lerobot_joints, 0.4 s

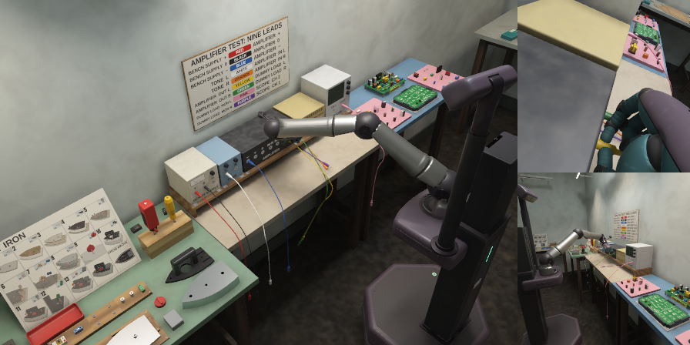R joints -24 58 13 43 -57 94 132, 695 167 907, 30 -13 -95, -4 -99 13, 0, tips 15 37 106, 19 56 109, 7 45 63, -11 43 56, -22 42 51. Torso joints 547. Base. Camera -482 1246 2113, 60 -46 -65, -65 -76 -6
{"j1.pos": -23.6, "j2.pos": 58.4, "j3.pos": 13.5, "j4.pos": 42.6, "j5.pos": -56.7, "j6.pos": 94.4, "j7.pos": 132.3, "grip.pos": 0, "thumb_x.pos": 15.5, "thumb_y.pos": 37.2, "thumb_z.pos": 105.5, "index_x.pos": 18.8, "index_y.pos": 55.9, "index_z.pos": 108.9, "middle_x.pos": 6.5, "middle_y.pos": 45.1, "middle_z.pos": 62.8, "ring_x.pos": -10.6, "ring_y.pos": 42.9, "ring_z.pos": 56.2, "little_x.pos": -22.4, "little_y.pos": 42.2, "little_z.pos": 50.8, "t1.pos": 546.6, "forward.pos": 0.0, "left.pos": 0.0, "turn_left.pos": 0.0}

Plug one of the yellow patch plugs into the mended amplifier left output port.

{"j1.pos": -23.9, "j2.pos": 60.3, "j3.pos": 13.3, "j4.pos": 39.1, "j5.pos": -56.9, "j6.pos": 94.8, "j7.pos": 130.8, "grip.pos": 0, "thumb_x.pos": 20.6, "thumb_y.pos": 55.7, "thumb_z.pos": 93.4, "index_x.pos": 22.6, "index_y.pos": 36.2, "index_z.pos": 94.2, "middle_x.pos": 6.5, "middle_y.pos": 45.1, "middle_z.pos": 62.7, "ring_x.pos": -10.8, "ring_y.pos": 43.0, "ring_z.pos": 56.1, "little_x.pos": -22.1, "little_y.pos": 42.2, "little_z.pos": 50.7, "t1.pos": 546.7, "forward.pos": 0.3, "left.pos": 0.2, "turn_left.pos": 0.0}
